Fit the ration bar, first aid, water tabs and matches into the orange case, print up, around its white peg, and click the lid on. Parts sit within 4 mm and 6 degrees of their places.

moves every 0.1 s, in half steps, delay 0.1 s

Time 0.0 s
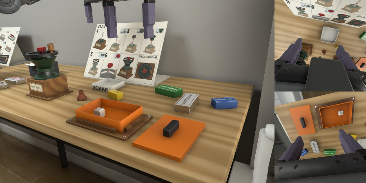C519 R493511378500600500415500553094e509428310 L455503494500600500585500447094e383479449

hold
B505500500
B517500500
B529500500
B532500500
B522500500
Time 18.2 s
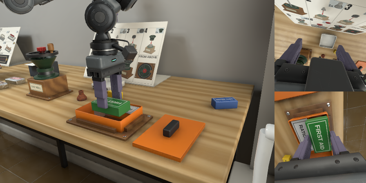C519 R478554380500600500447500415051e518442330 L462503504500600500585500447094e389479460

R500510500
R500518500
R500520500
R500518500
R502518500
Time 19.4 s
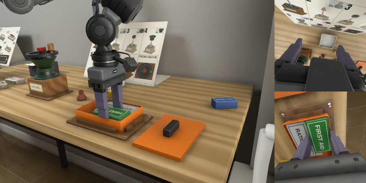C519 R478561380500600500447500415051e517446332 L462503504500600500585500447094e389479460

hold
hold
hold
hold
hold
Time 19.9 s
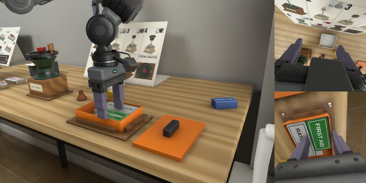C519 R478561380500600500447500415060e517446332 L462503504500600500585500447094e389479460

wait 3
R500476500500500500497
R504450501500498500500
R533436509500496500500
R562434518499490502500
R590454526498484500500
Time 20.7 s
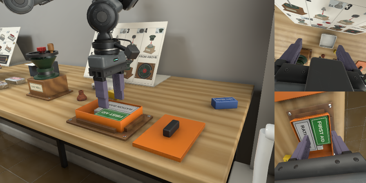C519 R482550382500600500449500414057e518437328 L462503504500600500585500447094e389479460

R608482532500480500500
R615496535500476500500
R615498535500474500500
R615500535500474500500
R615502535500474500500e511504528
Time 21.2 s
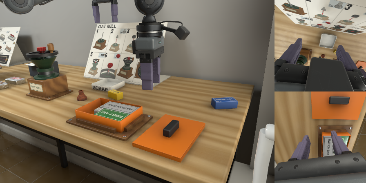C519 R509545390500600500466500406057e519434329 L462503504500600500585500447094e389479460

R615500535500474500500
R617498536500474500500
R615502533500474498500
R613504535501476498500
R613512535502480500500
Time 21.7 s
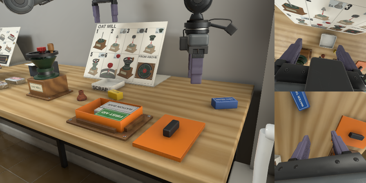C519 R544546400499600500493500400057e522439343 L462503504500600500585500447094e389479460

R606522531500486498500
R577530523500492498500
R546532514
R522522505
hold
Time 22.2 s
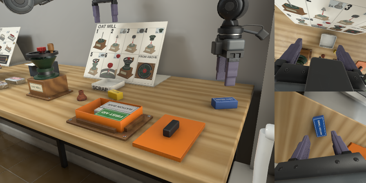C519 R566552406499600500502500400057e522447360 L462503504500600500585500447094e389479460

R501500498
hold
hold
hold
R500518500
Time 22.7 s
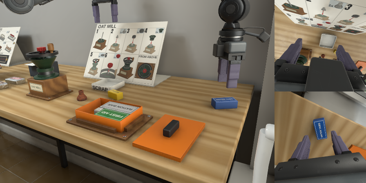C519 R566552406500600500502500400057e523447359 L462503504500600500585500447094e389479460

R498536499
R494550499
R496554499
R500542500
R500526500500500498476
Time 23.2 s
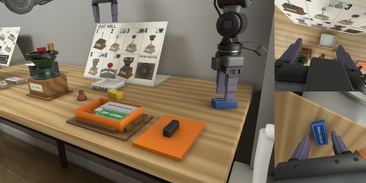C519 R565563406499600500502500400057e521452364 L462503504500600500585500447094e389479460

R502514500
R500506500500500500500
hold
hold
R500500500
R500500500500500500495
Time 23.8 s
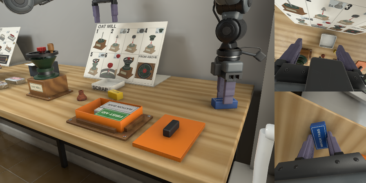C519 R565566406500600500502500400036e519454366 L462503504500600500585500447094e389479460

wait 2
R500476500
R498450500
R485422497500496500500
R460410497500492502500
R427428495500484502500
